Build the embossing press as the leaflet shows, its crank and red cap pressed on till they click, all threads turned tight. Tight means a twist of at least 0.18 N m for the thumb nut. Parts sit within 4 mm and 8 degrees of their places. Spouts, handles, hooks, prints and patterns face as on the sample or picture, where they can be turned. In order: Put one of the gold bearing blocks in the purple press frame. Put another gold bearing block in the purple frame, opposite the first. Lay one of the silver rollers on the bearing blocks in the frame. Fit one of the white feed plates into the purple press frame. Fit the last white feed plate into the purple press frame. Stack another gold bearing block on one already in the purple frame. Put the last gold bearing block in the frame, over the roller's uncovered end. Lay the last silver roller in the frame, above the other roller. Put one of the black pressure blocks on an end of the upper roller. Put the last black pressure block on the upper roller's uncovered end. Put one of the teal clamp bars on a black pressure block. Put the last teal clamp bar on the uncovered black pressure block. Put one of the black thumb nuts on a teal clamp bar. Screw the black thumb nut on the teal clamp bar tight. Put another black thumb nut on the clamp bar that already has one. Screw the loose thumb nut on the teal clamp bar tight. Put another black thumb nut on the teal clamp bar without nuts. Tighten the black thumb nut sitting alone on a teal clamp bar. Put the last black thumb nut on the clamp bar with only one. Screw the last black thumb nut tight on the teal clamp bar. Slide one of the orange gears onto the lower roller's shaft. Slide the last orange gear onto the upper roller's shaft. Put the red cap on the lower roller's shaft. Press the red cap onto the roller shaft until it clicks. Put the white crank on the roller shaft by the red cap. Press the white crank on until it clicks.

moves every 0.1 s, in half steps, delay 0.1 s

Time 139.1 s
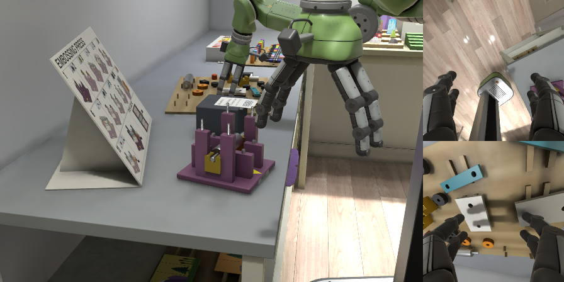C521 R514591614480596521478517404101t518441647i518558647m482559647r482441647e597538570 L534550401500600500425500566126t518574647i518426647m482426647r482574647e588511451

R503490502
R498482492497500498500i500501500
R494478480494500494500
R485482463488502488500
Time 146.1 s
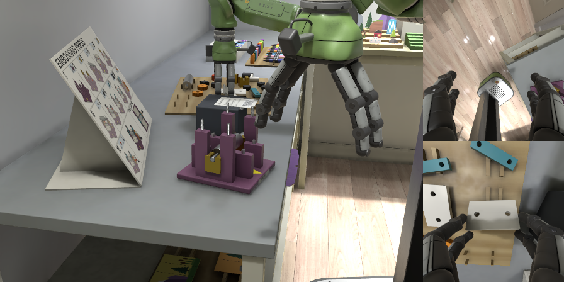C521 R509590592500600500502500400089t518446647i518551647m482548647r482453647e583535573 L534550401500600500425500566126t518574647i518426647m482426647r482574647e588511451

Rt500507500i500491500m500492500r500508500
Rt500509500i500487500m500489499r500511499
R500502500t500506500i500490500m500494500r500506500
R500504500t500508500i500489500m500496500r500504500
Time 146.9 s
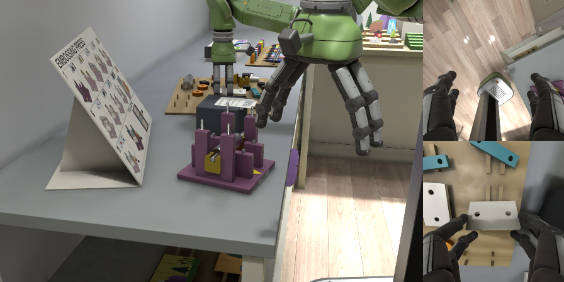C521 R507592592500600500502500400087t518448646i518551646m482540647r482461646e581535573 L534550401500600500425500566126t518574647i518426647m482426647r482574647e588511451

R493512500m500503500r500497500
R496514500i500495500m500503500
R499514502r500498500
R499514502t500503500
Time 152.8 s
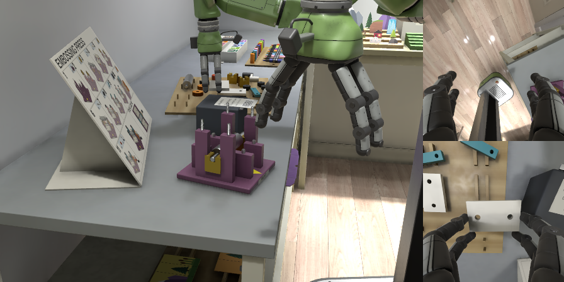C521 R497580582507600500498500400086t518450646i518552646m482542646r482458646e566528572 L534550401500600500425500566126t518574647i518426647m482426647r482574647e588511451

R464458420500512500500
R485460412500512500500
R503460406498512499500
R512462402498512499500
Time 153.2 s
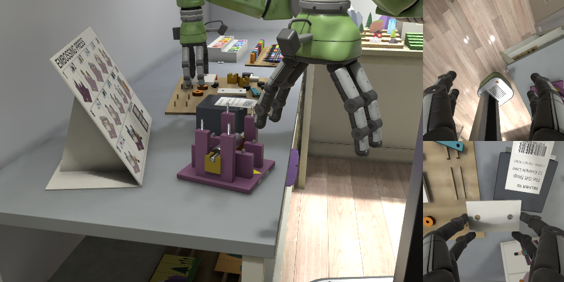C521 R490571561508600499487500401086t518450646i518552646m482542646r482458646e561524566 L534550401500600500425500566126t518574647i518426647m482426647r482574647e588511451

R512462402498512499500
R511462404498512499500
R511464404498512499500
R512472402499512497500
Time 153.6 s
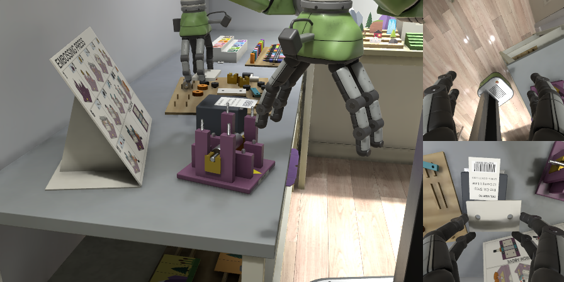C521 R493563539508600498478500402086t518450646i518552646m482542646r482458646e560521558 L534550401500600500425500566126t518574647i518426647m482426647r482574647e588511451

R513482401498514496500
R512490400497514498500
R512500400498512499500
R505504398498512499500
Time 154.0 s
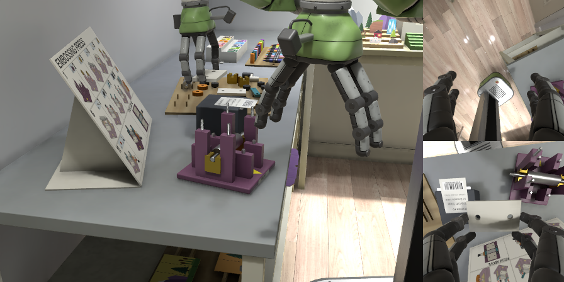C521 R495561519510599497469500405086t518450646i518552646m482542646r482458646e557520548 L534550401500600500425500566126t518574647i518426647m482426647r482574647e588511451

R500506400498514499500
R493506403498514499500
R492508413498512499500
R494508440497508501500
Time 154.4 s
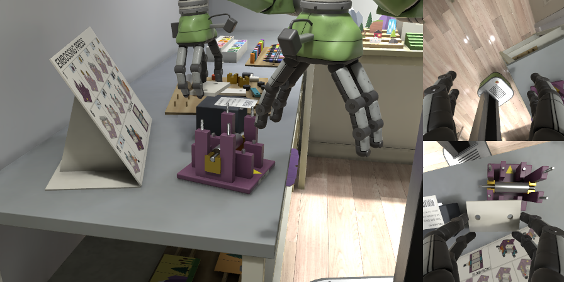C521 R494563495511599497459502409086t518450646i518552646m482542646r482458646e551517537 L534550401500600500425500566126t518574647i518426647m482426647r482574647e588511451

R498508468497504501500
R499504490
hold
hold
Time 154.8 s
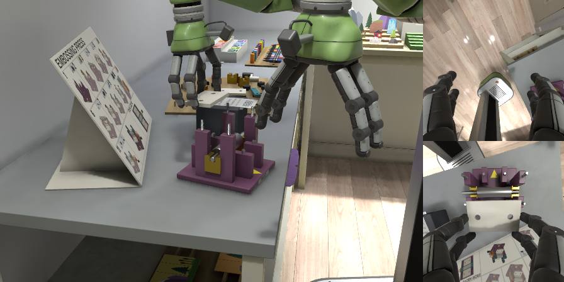C521 R494564490511599496458501409086t518450646i518552646m482542646r482458646e550515535 L534550401500600500425500566126t518574647i518426647m482426647r482574647e588511452

hold
hold
R503498502
R503500502
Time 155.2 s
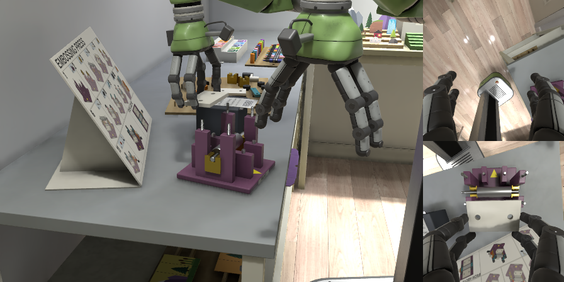C521 R493564490511599496458501409086t518450646i518552646m482542646r482458646e550516535 L534550401500600500425500566126t518574647i518426647m482426647r482574647e588511451

R503504502
R502514501500502500500
R503528499
R503542499
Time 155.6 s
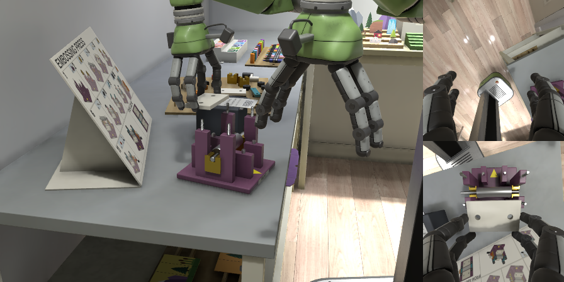C521 R493567490511599496457501410086t518450646i518552646m482542646r482458646e551516535 L534550401500600500425500566126t518574647i518426647m482426647r482574647e588511452

R503550502
R503554502
R502552504
R502542501497500501500
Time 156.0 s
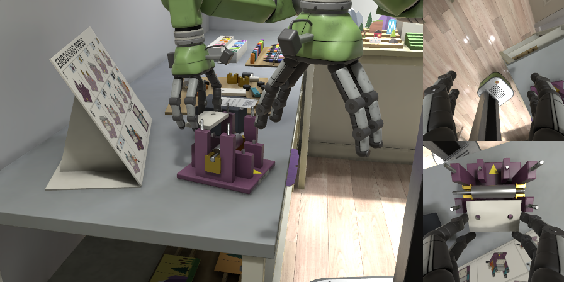C521 R494580490511599496457501410086t518450646i518552646m482542646r482458646e551518535 L534550401500600500425500566126t518574647i518426647m482426647r482574647e588511452

R502532501
R502522504
R502512504
R503506502
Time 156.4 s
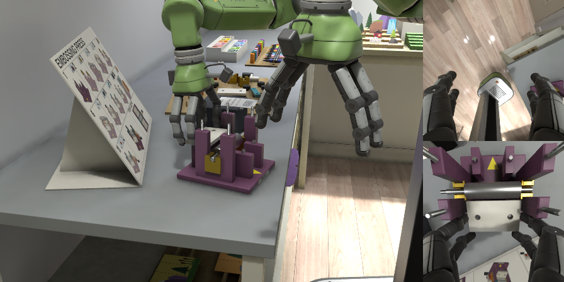C521 R494585490511599495457500410086t518450646i518552646m482542646r482458646e551518535 L534550401500600500425500566126t518574647i518426647m482426647r482574647e588511452

hold
hold
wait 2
Rt500490500i500509500m500510500r500490500
Rt500484499i500511500m500514500r500486500
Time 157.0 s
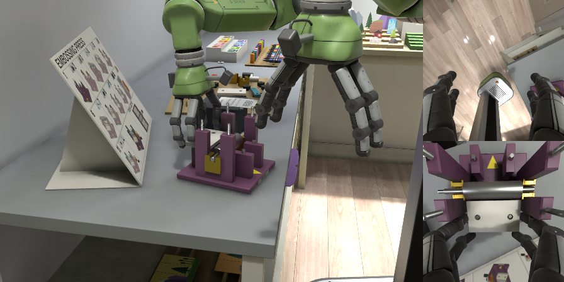C521 R494586490511599495457500410088t518449647i518553646m482544647r482456647e551518535 L534550401500600500425500566126t518574647i518426647m482426647r482574647e588511452

Rt500481497i500513499m500513500r500487500
Rt500483496i500514497m500510500r500490500
Rt500496499i500511497m500507500r500493500
Rt500505502i500506498r500496500
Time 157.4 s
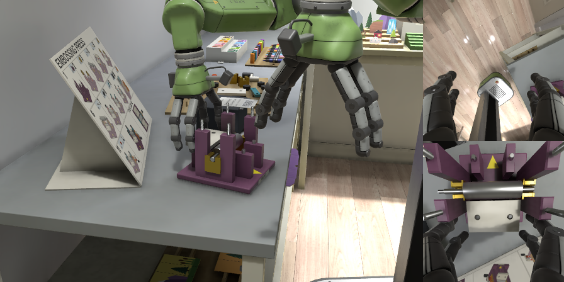C521 R494586490511599495457500410125t518428644i518569645m482559647r482441647e551518535 L534550401500600500425500566126t518574647i518426647m482426647r482574647e588511452

Rt500508503i500496501
Ri500490502
Rt500505501i500488503
Rt500505500i500484502
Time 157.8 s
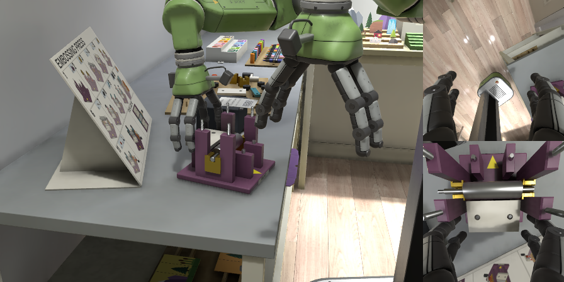C521 R494586490511599495457500410111t518436646i518563646m482561647r482440647e551518535 L534550401500600500425500566126t518574647i518426647m482426647r482574647e588511452

Rt500502500i500485502
Rt500499500i500488501
Ri500498501
Ri500506500
R502494504t500503500i500499499m500498500r500502500
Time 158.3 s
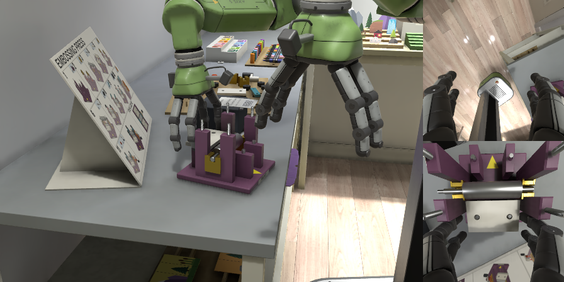C521 R494586490511599495457500410099t518437647i518552647m482561647r482440647e551518535 L534550401500600500425500566126t518574647i518426647m482426647r482574647e588511452

R500486504t500508501i500496500m500490501r500510501
R497468505t500512501i500488500m500484501r500516501
R496448507t500501500i500507500m500501500r500499500
R496430507t500496499r500493499
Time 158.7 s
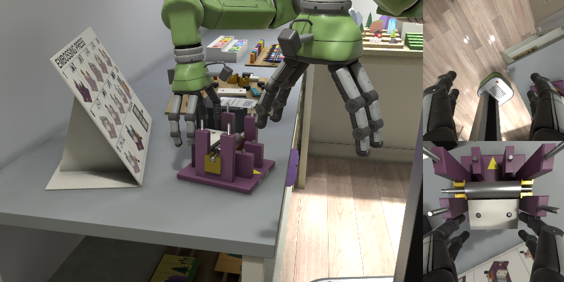C521 R493581490511599495457500410085t518447647i518548647m482550648r482450648e551518536 L534550401500600500425500566126t518574647i518426647m482426647r482574647e588511452

R499420509503500499500i500511499m500509499
R504424521503504499500
R510440541503510499500
R514458567504516500500
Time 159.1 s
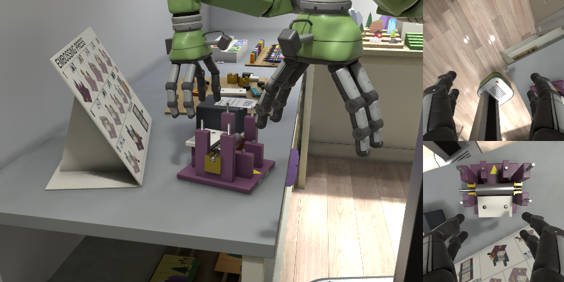C521 R493564495510599496454501411102t518441646i518559647m482559647r482441647e551517538 L534550401500600500425500566126t518574647i518426647m482426647r482574647e588511451

R517476588504522500500
R521486601504526500500
R522490607507528500500
R522494607507528500500
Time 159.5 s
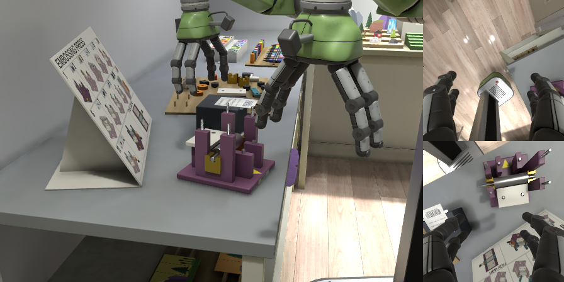C521 R497560515508600497438503422102t518441646i518559647m482559647r482441647e558521548 L534550401500600500425500566126t518574647i518426647m482426647r482574647e588511451

R523500605507528500500
R521506604506528501500
R521510604506528501500
R520514603506528501500
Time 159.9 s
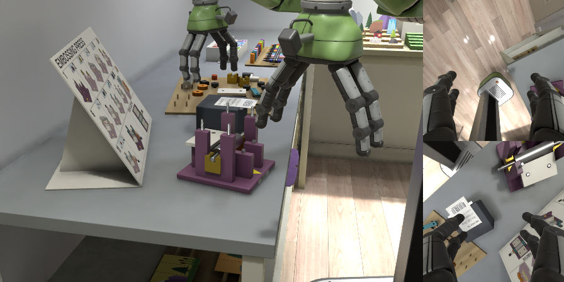C521 R501561537507600499423504436102t518441646i518559647m482559647r482441647e567522559 L535550401500600500425500566126t518574647i518426647m482426647r482574647e588511451

R521516601506526501500
R521516601506526501500
R521514601506526501500
R521514601506528501500
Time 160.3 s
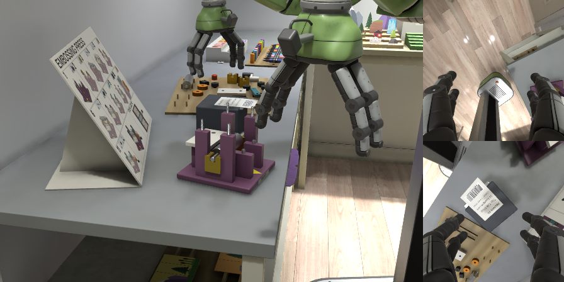C521 R504564556505600500413505451102t518441646i518559647m482559647r482441647e575526566 L534550401500600500425500566126t518574647i518426647m482426647r482574647e588511451

R522514600503528502500
R522518600503526502500
R520524598505526503500
R519532596505526503500
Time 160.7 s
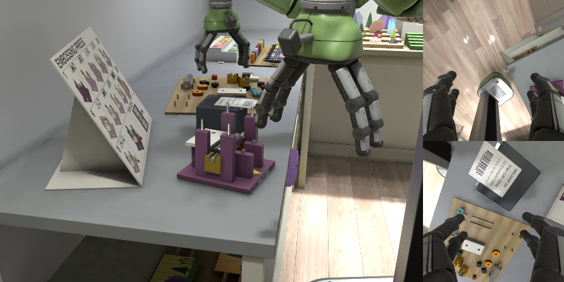C521 R508568578504600502405504470102t518441646i518559647m482559647r482441647e579530571 L535550401500600500425500566126t518574647i518426647m482426647r482574647e588511451

R519538593505524503500
R519544593505524503500
R519546593505524503500
R518546590505524503500
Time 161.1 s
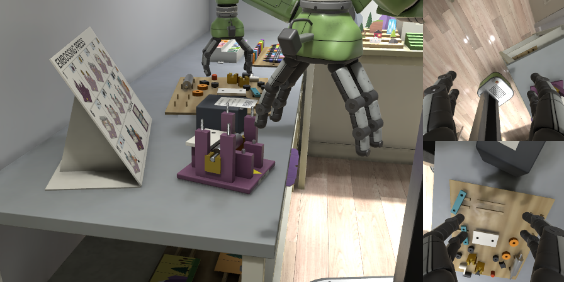C521 R512577599502600504401503489102t518441646i518559647m482559647r482441647e582535575 L534550401500600500425500566126t518574647i518426647m482426647r482574647e588511451

R518544586505524503500
R514536569502518504500
R510524546502512504500
R507512523502506501500
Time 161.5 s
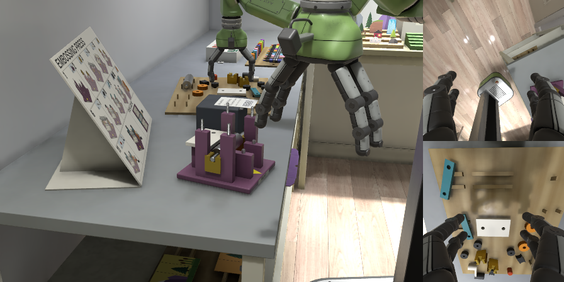C521 R515586616501600505400500505102t518441646i518559647m482559647r482441647e582537578 L534549401500600500425500566126t518574647i518426647m482426647r482574647e588511451

R504502509
hold
R501498498502500501500
Re502470497
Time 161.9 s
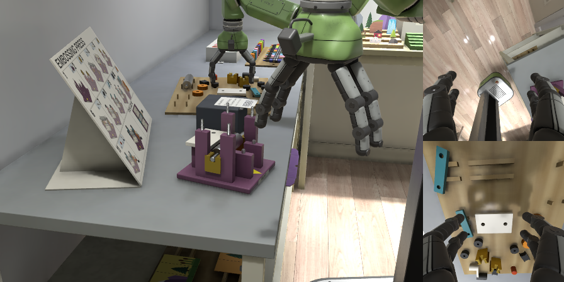C521 R515586618501600506400500506102t518441646i518559647m482559647r482441647e582537578 L534550401500600500425500566126t518574647i518426647m482426647r482574647e588511451

hold
R502504501
R499510502
R497522501
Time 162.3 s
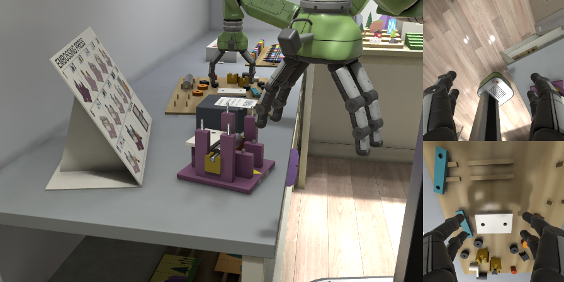C521 R515587618501600506400500506102t518441646i518559647m482559647r482441647e582537578 L534550401500600500425500566126t518574647i518426647m482426647r482574647e588511451

R497534501
R497538501
R500534500
R503526499
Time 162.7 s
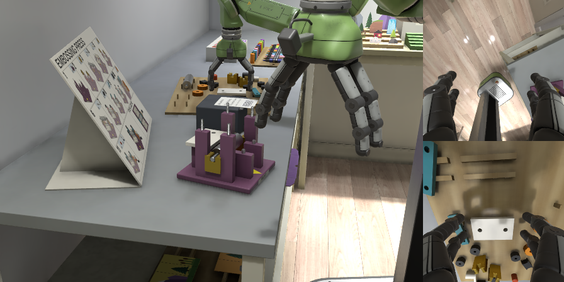C521 R514594618501600506400500506102t518441646i518559647m482559647r482441647e582538578 L534550401500600500425500566126t518574647i518426647m482426647r482574647e588511451

R503516499
R502508501
hold
R502498501
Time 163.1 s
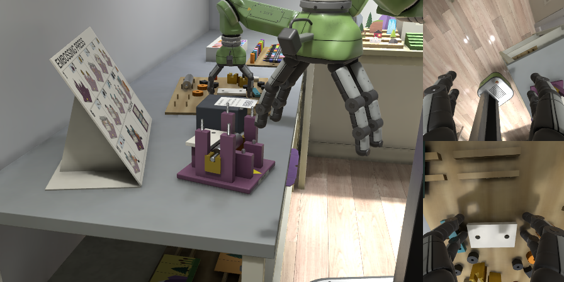C521 R514598618501600506400500506102t518441646i518559647m482559647r482441647e582538578 L534550401500600500425500566126t518574647i518426647m482426647r482574647e588511451

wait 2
Rm500490500r500511500
hold
Rm500490500
Rm500493500r500506500
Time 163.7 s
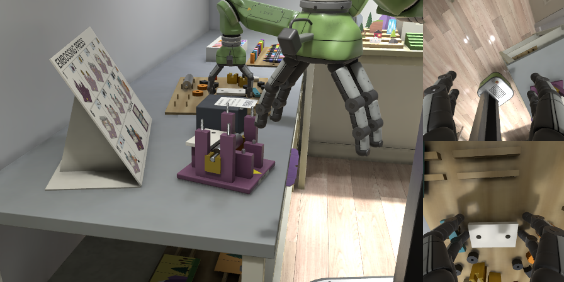C521 R514598618501600506400500506102t518441646i518559647m482552647r482448646e582538578 L534550401500600500425500566126t518574647i518426647m482426647r482574647e588511451

Rm500489499r500510500
Rm500487499r500513500
Rm500485499r500516499
Rm500482499r500518499
Rm500482500r500519500
